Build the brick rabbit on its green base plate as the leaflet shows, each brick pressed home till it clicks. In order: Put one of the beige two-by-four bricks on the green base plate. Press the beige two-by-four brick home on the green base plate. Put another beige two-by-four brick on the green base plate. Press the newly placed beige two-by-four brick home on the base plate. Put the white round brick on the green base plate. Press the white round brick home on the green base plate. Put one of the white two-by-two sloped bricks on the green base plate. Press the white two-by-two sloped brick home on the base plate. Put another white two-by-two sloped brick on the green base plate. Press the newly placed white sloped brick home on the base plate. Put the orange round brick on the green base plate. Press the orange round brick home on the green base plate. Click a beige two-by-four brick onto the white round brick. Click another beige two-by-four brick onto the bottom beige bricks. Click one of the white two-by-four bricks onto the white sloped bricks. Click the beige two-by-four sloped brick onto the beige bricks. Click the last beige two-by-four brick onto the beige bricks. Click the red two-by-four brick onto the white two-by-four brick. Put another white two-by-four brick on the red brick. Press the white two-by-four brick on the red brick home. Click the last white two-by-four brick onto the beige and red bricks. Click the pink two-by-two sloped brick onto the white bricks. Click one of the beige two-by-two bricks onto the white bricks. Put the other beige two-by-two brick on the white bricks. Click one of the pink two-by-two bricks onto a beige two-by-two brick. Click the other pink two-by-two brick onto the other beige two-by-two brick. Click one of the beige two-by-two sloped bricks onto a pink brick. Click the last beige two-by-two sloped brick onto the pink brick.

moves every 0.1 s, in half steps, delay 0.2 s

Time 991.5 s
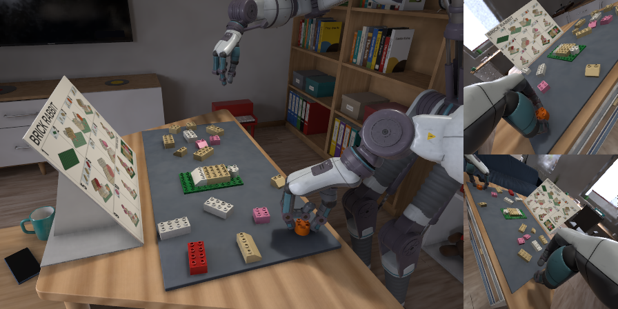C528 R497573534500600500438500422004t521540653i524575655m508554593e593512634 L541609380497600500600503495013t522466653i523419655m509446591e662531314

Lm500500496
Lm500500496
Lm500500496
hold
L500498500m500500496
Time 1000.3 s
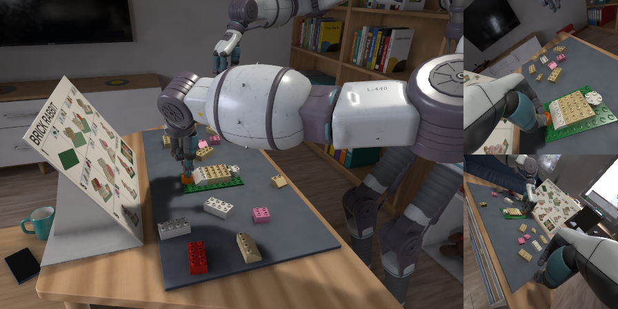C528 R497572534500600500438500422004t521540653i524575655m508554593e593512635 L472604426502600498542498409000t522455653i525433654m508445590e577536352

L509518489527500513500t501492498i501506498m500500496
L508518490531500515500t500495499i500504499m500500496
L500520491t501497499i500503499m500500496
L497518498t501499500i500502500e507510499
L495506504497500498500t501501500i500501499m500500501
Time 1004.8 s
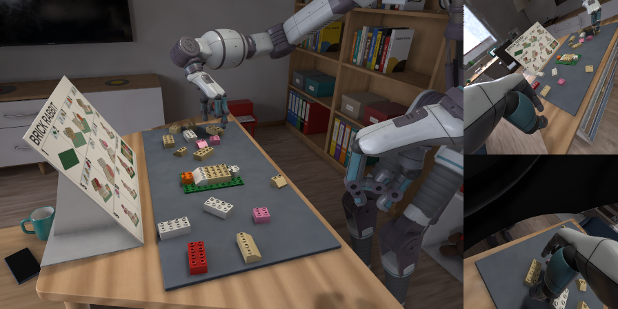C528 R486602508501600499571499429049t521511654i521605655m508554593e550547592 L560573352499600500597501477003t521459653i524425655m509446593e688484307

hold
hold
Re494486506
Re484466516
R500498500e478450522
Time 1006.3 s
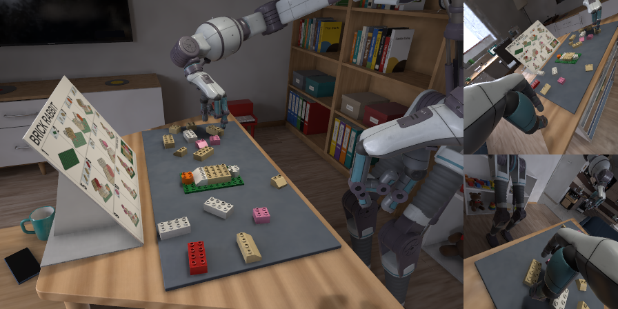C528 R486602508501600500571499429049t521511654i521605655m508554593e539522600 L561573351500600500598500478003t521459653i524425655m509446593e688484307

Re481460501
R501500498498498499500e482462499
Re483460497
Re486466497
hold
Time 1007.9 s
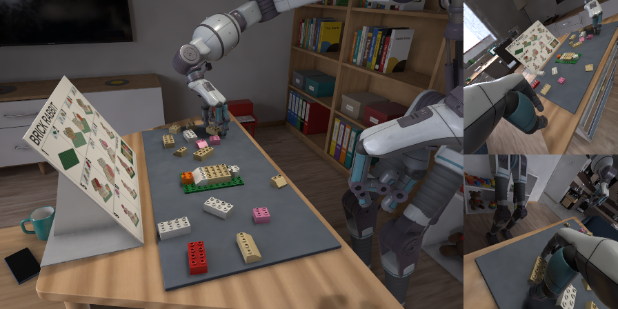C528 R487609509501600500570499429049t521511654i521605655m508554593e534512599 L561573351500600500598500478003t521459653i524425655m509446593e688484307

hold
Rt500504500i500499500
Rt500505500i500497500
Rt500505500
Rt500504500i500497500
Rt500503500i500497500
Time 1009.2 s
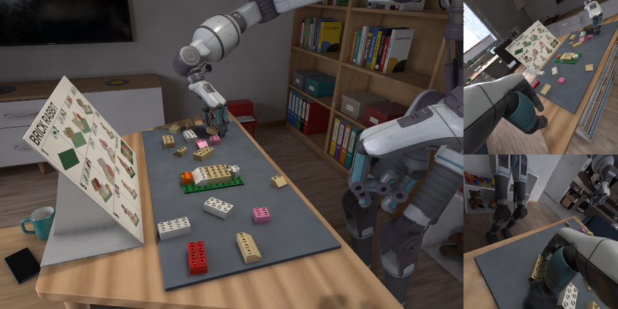C528 R487610509501600500570499429038t521518653i521599655m508554593e534513599 L561573351500600500598500478003t521459653i524425655m509446593e688484307

Rt503532493i504468493m501500496
Rm501500496
Rm500500496
Rt502531493m500500496
hold
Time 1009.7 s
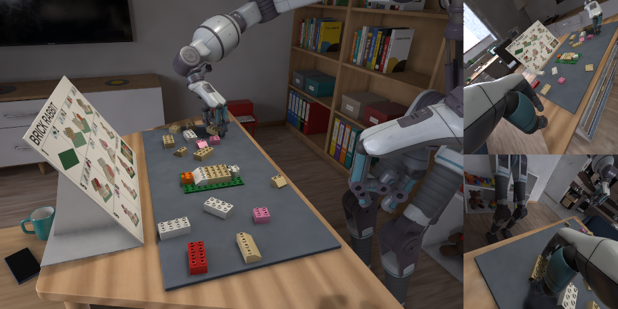C528 R487610509501600500570499429035t522520653i522597655m509555586e534513599 L561573351500600500598500478003t521459653i524425655m509446593e688484307

R500496500m500500496
R501484498
R501468494
R505456475500504500500m500501498e496480503
R507454454500508500500e490482497
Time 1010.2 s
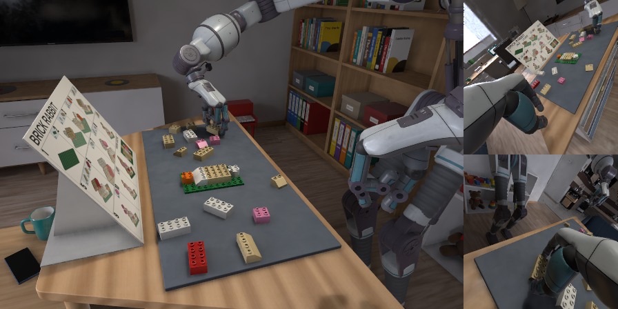C528 R487608509501600500570499429035t521520653i522597655m509555580e534513599 L561573351500600500598500478003t521459653i524425655m509446593e688484307

R512464424500514500500e485494485
R518480405498518499500e481508473
R519488392498520499500e476512464
R520496390500520500500e474514460
R521498388500522500500e471516457
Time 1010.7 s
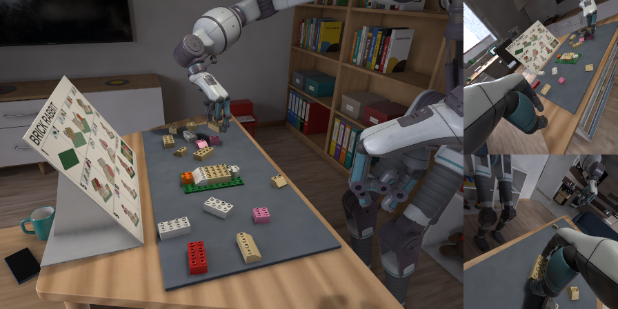C528 R490599492501600499562499422036t521520653i522597655m509556578e531510596 L561573351500600500598500478003t521459653i524425655m509446593e688483307

R521498388497522501500e472516455
R521496388497522501500e473514450
R522494386497520501500e471514445
R524496387499520502500e471514441
R522500391499520502500e472514439
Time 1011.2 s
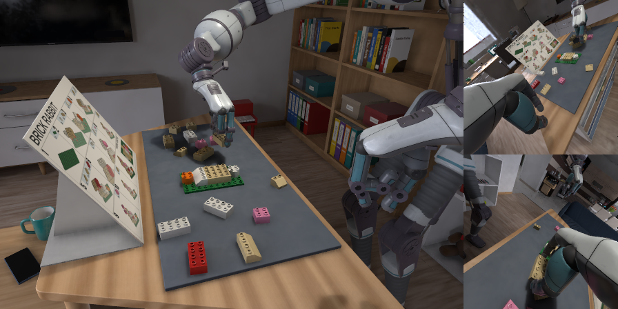C528 R495598461501600499545499411036t521520653i522597655m509556578e522514581 L561573351500600500598500478003t521459653i524425655m509446593e688483307

R518500402497520501500e475510443
R514506416497516501500
R512516438499512502500
R508520456499508502500
R504522480
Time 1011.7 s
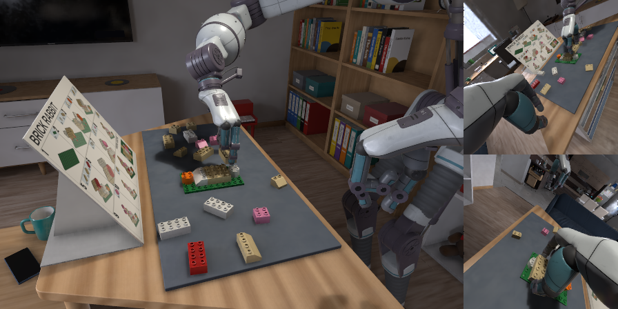C528 R499599438501600500532499405036t521520653i522597654m509556578e516518567 L561573351500600500598500478003t521459653i524425655m509446593e688484307

R501516494
R500508500
hold
hold
R499498497500504500500
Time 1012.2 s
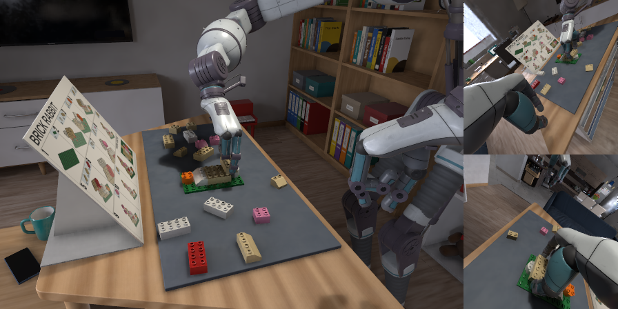C528 R500603435500600499530499405036t521520653i522597654m509556578e516520565 L561573351500600500598500478003t521459653i524425655m509446593e688484307

R497496494
R497498494
R498502495
R502504501
R503502504498504499500
R500500504498502499500
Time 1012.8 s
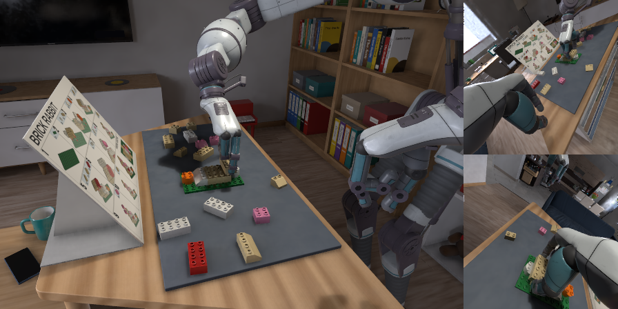C528 R500603434500600499528499404036t521520653i522597654m509556578e515520564 L561573351500600500598500478003t521459653i524425655m509446593e688484307

R496502500500498500500
R499502497
R505502496500502500500
R503502502500502500500
R499502506500498500500
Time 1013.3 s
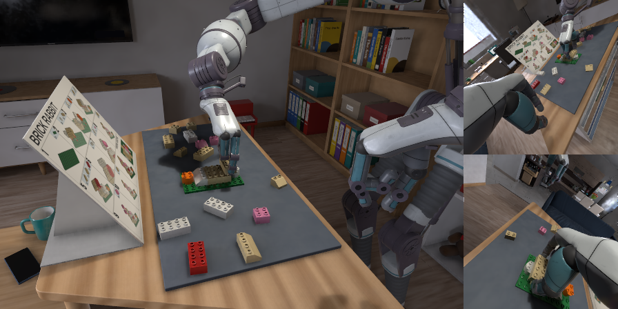C528 R499603434500600499528499404036t521520653i522597654m509556578e516520564 L561573351500600500598500478003t521459653i524425655m509446593e688484307

R496502503500498500500
R497502494500502500500e496494495
R498502495
R500504500
R501508503
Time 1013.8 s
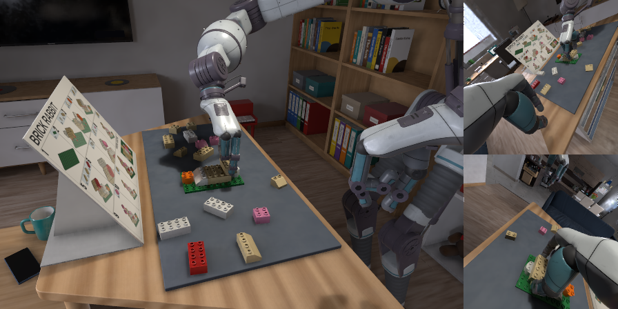C528 R500603434500600499527498404036t521520653i522597654m509556578e515520564 L561573351500600500598500478003t521459653i524425655m509446593e688484307

R501512503
R501516503500498500500
R501518503
R499518502
hold
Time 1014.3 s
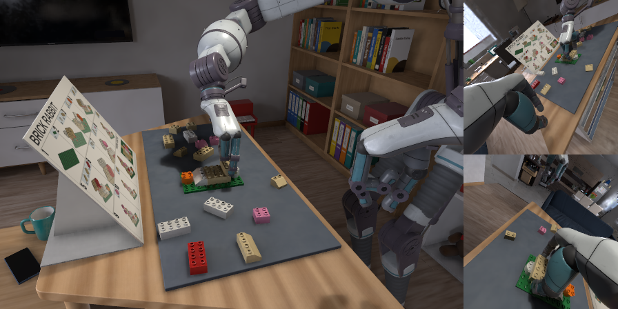C528 R500604434500600498528498404036t521520653i521597654m509556578e516520564 L561573351500600500598500478003t521459653i524425655m509446593e688484307

hold
R501520503
R501524503
R500524504
hold
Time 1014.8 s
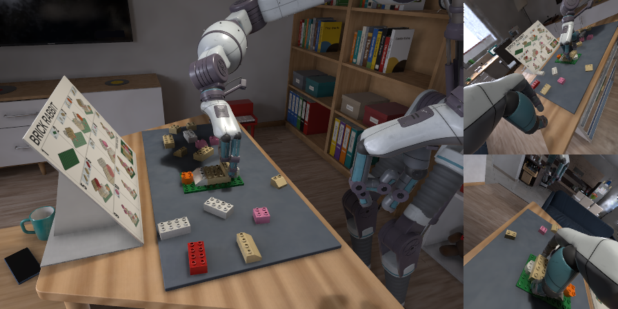C528 R500604434500600498528498404036t521520653i521597654m509556578e516521564 L561573351500600500598500478003t521459653i524425655m509446593e688484307

R501522503
R500520500
R500512500
R501502503t502524496i503477496
R500500504t501508499i501492499
Rt500499500i500500501
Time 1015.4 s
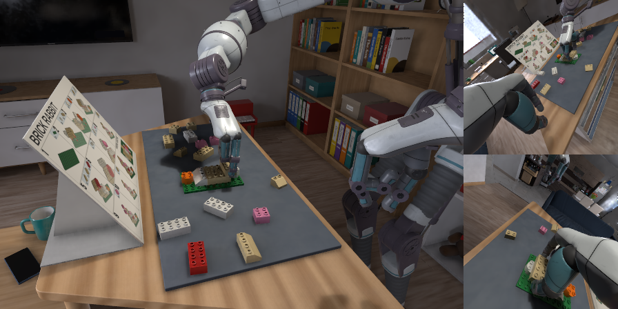C528 R500604434500600499528499404036t521520653i521597654m509556578e516521564 L561573351500600500598500478003t521459653i524425655m509446593e688484307

Ri500500501
Rt500499500i500499500
Rt500499500i500499499
Rt500497500i500501499
Rt500492500i500506500m500499504
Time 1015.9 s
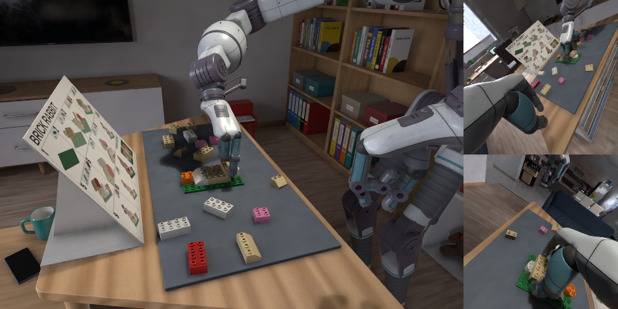C528 R500604435500600498528498404040t521518653i521600655m509556578e516521564 L561573351500600500598500478003t521459653i524425655m509446593e688484307

Ri500507500m500500507
Rt500496500i500505500m500501508
Ri501500500m500500508
Ri500498500m500499506
Rm500499505
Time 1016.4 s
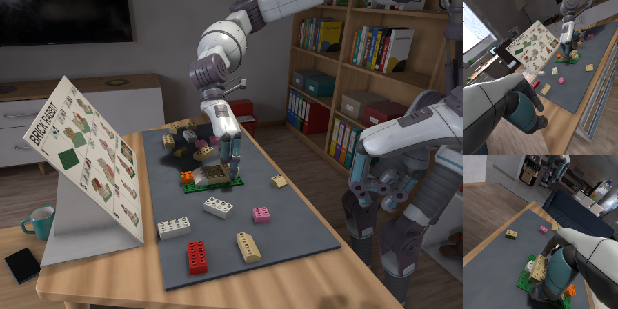C528 R500604435500600498528498404050t521511653i521607654m509556586e516521564 L561573351500600500598500478003t521459653i524425655m509446593e688484307

hold
Rm500500502
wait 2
R500484500
R497468501
R486456513
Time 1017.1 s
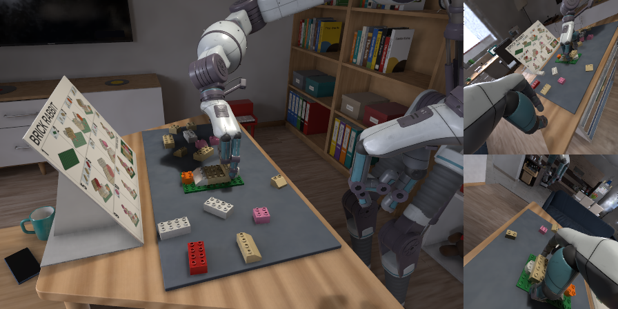C528 R500604435500600499528498404048t521511653i521605654m509554593e516520564 L561573351500600500598500478003t521459653i524425655m509446593e688484307

R470458529t500499500i500501500e499472522
R449470551e505474532
R432484570e511482538
R422496578500498500500e514492537
R419494581e514492533
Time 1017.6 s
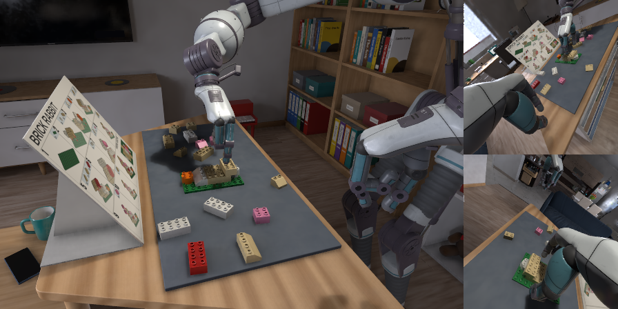C528 R494595440500600498528498404049t521511653i521605654m509554593e516515569 L561573351500600500598500478003t521459653i524425655m509446593e688483307

R420496582e512492527
R419496581501498498500e511492522
R421508580e507498516
R421514580502498501500e506502510
R422520578e504504505
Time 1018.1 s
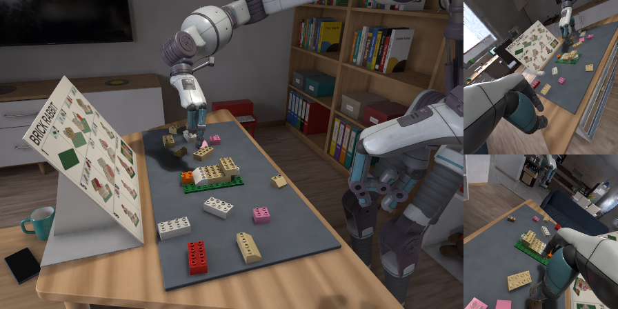C528 R474594460500600498529498404049t521510653i521605654m509554593e519513577 L561573351500600500598500478003t521459653i524425655m509446593e688483307

R427524574e499508497
R437526564e498510492
R449526551e497510489
R460518539502498501500e495506488
R473516528e496506491
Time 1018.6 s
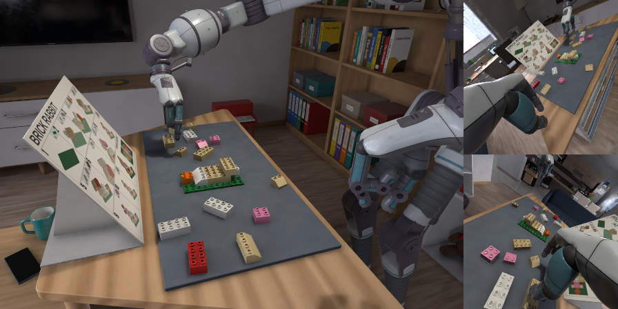C528 R456599479501600498530498405049t521510653i521605654m509554593e520515578 L561573351500600500598500478003t521459653i524425655m509446593e688484307

R484508516e498502495
hold
hold
hold
hold
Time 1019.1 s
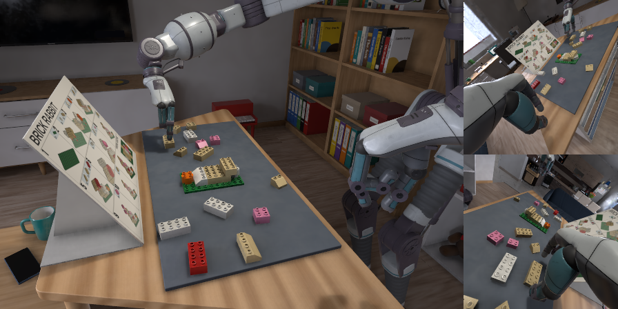C528 R449601486500600499531498405049t521510653i521605654m509554593e520516576 L561573351500600500598500478003t521459653i524425655m509446593e688483307

R500512500
R502526501
R502536501
R500534500
R500528500
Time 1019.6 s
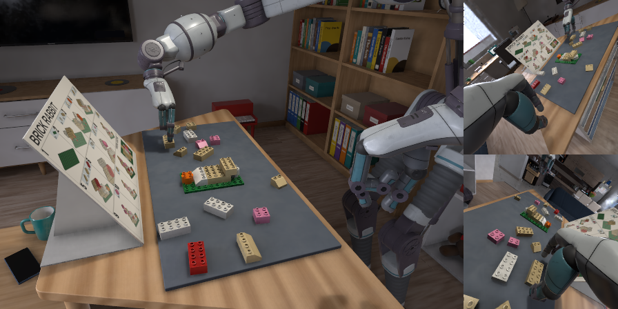C528 R449605486500600499531499405049t521510653i521605654m509554593e520518575 L561573351500600500598500478003t521459653i524425655m509446593e688483307

R500518500
hold
hold
Rt500503500i500497500
Rt500506500i500494500
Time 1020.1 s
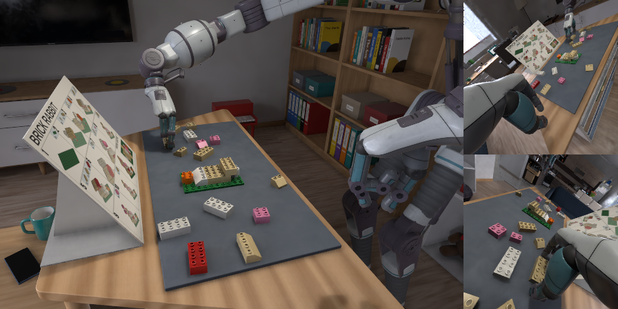C528 R449610486500600499531499405049t521510653i521605654m509554593e520520574 L561573351500600500598500478003t521459653i524425655m509446593e688483307

hold
Rt500505500i500495500
Rt500504500i500495500
Rt500504500i500495500
Rt501504500i501495500
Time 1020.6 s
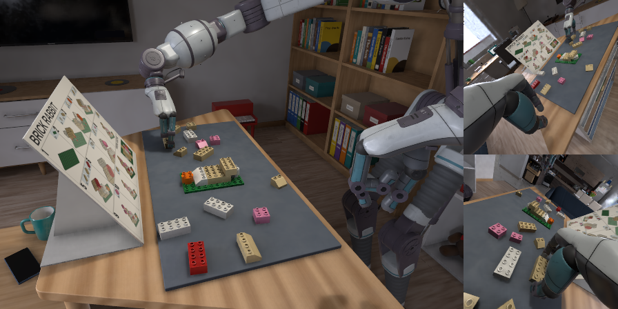C528 R449610486500600499531499405040t521516653i521599654m509554593e520520574 L561573351500600500598500478003t521459653i524425655m509446593e688483307

Rt501516498i502485498m500500497
Rt502528496i504474496m500499496
Rt502531494i504471494
Rt502532494i504469494m500500496
Ri504469493m500500496
Rm500500496
Rt503532493m500500496
